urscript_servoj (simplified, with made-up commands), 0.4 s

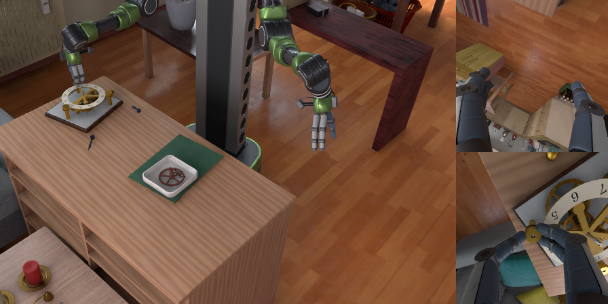R joints 11 8 86 -39 -103 -79, 478 -364 882, 1 0 -100, 47 88 1, 16, tips 0 -17 145, 12 15 146, -12 16 146. L joints 41 35 74 -29 -110 -44, 532 685 1057, 33 34 -88, -94 6 -33, 126, tips 0 75 145, 12 -74 147, -12 -74 147. Torso joints 746. Base. Camera 1761 930 2073, -67 -32 -67, -46 89 4
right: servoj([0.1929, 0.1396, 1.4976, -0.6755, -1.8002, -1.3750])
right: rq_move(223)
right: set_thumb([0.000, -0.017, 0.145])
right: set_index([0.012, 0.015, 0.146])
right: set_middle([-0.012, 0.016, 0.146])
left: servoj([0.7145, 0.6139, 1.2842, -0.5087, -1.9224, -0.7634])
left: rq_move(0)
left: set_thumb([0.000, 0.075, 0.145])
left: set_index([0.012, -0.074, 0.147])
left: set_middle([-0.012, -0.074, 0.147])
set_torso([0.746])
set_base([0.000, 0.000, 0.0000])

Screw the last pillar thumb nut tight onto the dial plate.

right: servoj([0.1848, 0.0761, 1.5744, -0.6949, -1.5882, -1.6615])
right: rq_move(207)
right: set_thumb([0.000, -0.022, 0.145])
right: set_index([0.012, 0.020, 0.147])
right: set_middle([-0.012, 0.020, 0.147])
left: servoj([0.7151, 0.6128, 1.2870, -0.5087, -1.9233, -0.7646])
set_base([0.000, 0.000, -0.0003])
